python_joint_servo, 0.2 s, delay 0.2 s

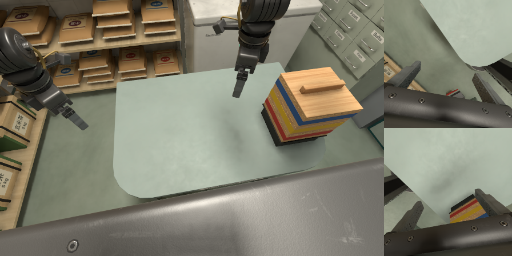R joints 121 30 -118 118 -67 18 110, 469 -221 302, 0 0 -100, 90 -43 0, 110. L joints 115 41 -117 121 -71 11 118, 460 280 262, 0 -1 -100, -76 -65 0, 110. Torso joints 809. Camera 115 -12 687, 48 -9 -87, -18 -98 0
right.servo_j([2.118, 0.527, -2.063, 2.066, -1.176, 0.317, 1.927])
right.gripper.move(0.110)
left.servo_j([2.007, 0.708, -2.038, 2.106, -1.246, 0.193, 2.054])
left.gripper.move(0.110)
torso.move(0.809)

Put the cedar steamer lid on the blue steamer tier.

finish()
